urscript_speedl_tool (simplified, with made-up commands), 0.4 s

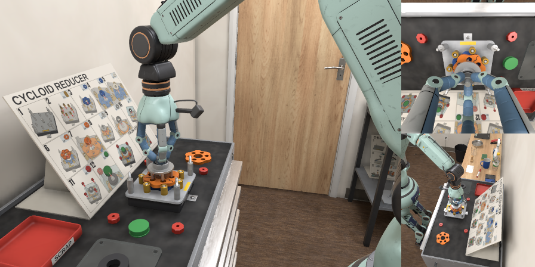R -94 314 642, 0 100 0, -69 0 -72, 14, tips 0 -15 147, 12 8 146, -13 8 146. Base. Camera 1380, 0 37 93, 100 0 0

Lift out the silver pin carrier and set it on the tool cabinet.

speedl(in_tool([-0.062, -0.107, -0.044, 0.00, 0.00, 0.00]), a=5)
rq_move(255)
set_thumb([0.000, 0.013, -0.010])
set_index([-0.014, -0.008, -0.014])
set_middle([0.013, -0.008, -0.015])
set_base([0.000, 0.000, 0.000])
